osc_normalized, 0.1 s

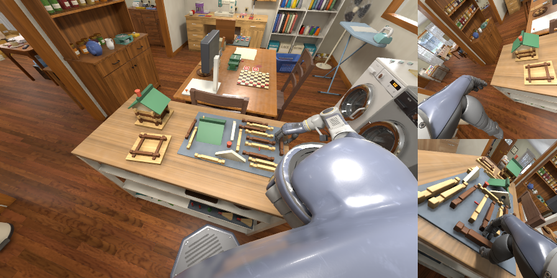R 323 -619 34, 5 5 -100, 69 72 7, 23, tips 15 28 124, 24 66 125, 6 66 125, -10 40 66, -21 39 59. L 465 304 428, 0 0 -100, -100 0 0, 96, tips 15 12 123, 21 -106 124, 4 -106 125, -13 -107 122, -28 -104 102. Base. Head -28 51. Camera 99 -37 646, 55 -30 -78, -47 -88 0

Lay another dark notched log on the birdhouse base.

[0.000, 0.000, 0.000, 0.000, 0.000, 0.000, 0.72, 0.000, 0.016, 0.000, 0.000, -0.016, 0.000, 0.000, -0.016, 0.000, 0.000, 0.000, 0.000, 0.000, 0.000, 0.000, 0.000, 0.000, 0.000, 0.000, 0.000, 0.000, -1.00, 0.000, 0.000, 0.000, 0.000, 0.000, 0.000, 0.000, 0.000, 0.000, 0.000, 0.000, 0.000, 0.000, 0.000, 0.000, 0.000, 0.000, 0.000, 0.000, 0.000]
